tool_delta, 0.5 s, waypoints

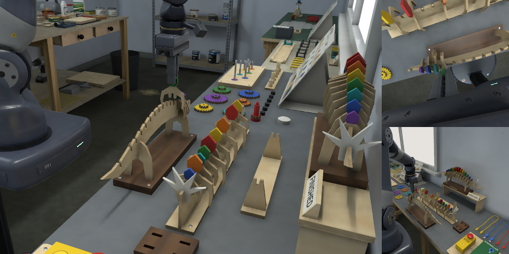R -38 287 932, 0 100 0, -34 0 -94, 5. Base. Camera 491, 2 42 91, 100 -4 0

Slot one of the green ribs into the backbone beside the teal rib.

R500500527500500500495 B500500500
